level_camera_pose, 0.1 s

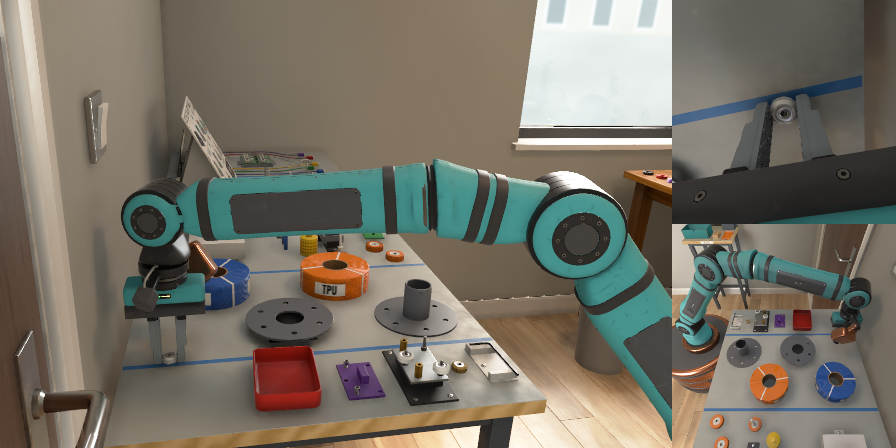R -233 479 767, 0 100 0, -98 0 -21, 23. Base. Camera 494, 1 32 95, 100 -4 0
R442620442500600500402500479023 B500500500

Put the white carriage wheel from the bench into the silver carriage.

R442615442500600500402500479017
